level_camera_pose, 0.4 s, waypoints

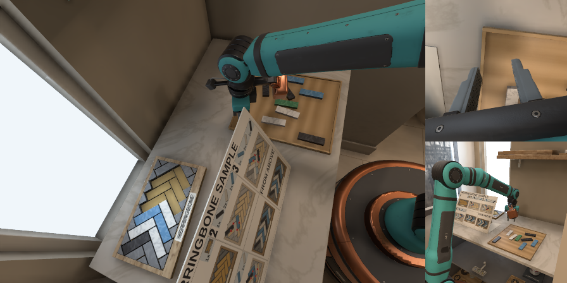R 13 574 400, -1 100 0, 2 0 100, 41. Base. Camera 649, -13 88 47, 99 14 0
R503643350499600500502500600041 B500500500

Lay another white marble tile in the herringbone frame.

R528646351500600500528500596037
